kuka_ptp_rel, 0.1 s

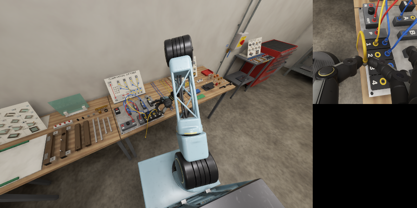R joints 6 48 -18 114 63 65 -73, 606 -14 1030, -3 71 -71, 100 3 -1, 6, tips 0 -15 175, 30 95 176, 0 14 177, -30 94 177. Torso joints 687. Base. Head -17 49. Camera 15 180 1836, 63 -20 -75, -30 -96 0

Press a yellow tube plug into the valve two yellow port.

PTP_REL {A1 -0.34, A2 0.74, A3 1.02, A4 -0.33, A5 2.66, A6 -1.38, A7 0.83}
GRIP(0.0)
